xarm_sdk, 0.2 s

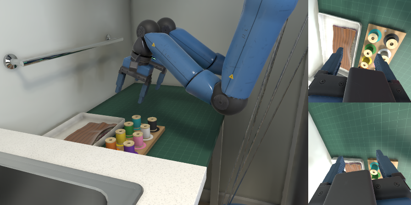R 488 -103 154, 35 -2 -94, -93 7 -35, 80. L 501 63 154, 34 -2 -94, -94 7 -34, 80. Base. Camera 168 858 437, 28 -90 -35, -96 -28 -3
right.set_servo_cartesian([488.1, -102.8, 153.6, -159.6, 0.1, -94.1])
right.set_gripper_position(724)
left.set_servo_cartesian([500.8, 62.6, 154.5, -159.8, 0.3, -93.9])
left.set_gripper_position(720)
base.move(0.0, 0.0, 0.0)

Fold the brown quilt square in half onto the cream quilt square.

right.set_servo_cartesian([475.6, -124.5, 156.3, -159.7, 0.0, -94.2])
right.set_gripper_position(769)
left.set_servo_cartesian([488.0, 40.1, 156.2, -160.5, -0.1, -94.5])
left.set_gripper_position(765)
base.move(0.0, -0.1, 0.0)
